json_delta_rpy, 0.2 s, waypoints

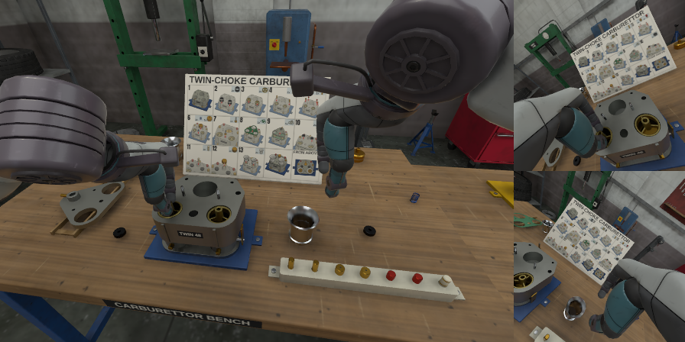R 718 -210 1045, 0 0 -100, 99 14 0, 23, tips 21 28 153, 22 88 154, 9 55 92. L 688 83 969, 8 -2 -100, -96 -26 -7, 1, tips 21 -44 153, 24 -74 155, 9 -56 79. Camera 385 -147 1284, 80 14 -59, 16 -99 -1

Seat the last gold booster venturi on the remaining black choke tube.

{"right": {"position": {"x": 0.0, "y": 0.3, "z": 0.0}, "grip": 0.20, "thumb": {"thumb_x": 0.3, "thumb_y": 0.5, "thumb_z": 0.0}, "index": {"index_x": 0.1, "index_y": -0.5, "index_z": -0.4}, "middle": {"middle_x": 0.0, "middle_y": 0.0, "middle_z": 0.1}}, "left": {"position": {"x": -0.1, "y": 0.1, "z": -2.9}, "rotation": {"roll": 0.0, "pitch": 0.0, "yaw": -0.2}, "thumb": {"thumb_x": 0.2, "thumb_y": 0.3, "thumb_z": -0.1}, "index": {"index_x": 0.4, "index_y": -0.7, "index_z": 0.0}, "middle": {"middle_x": 0.0, "middle_y": 0.5, "middle_z": 0.3}}}
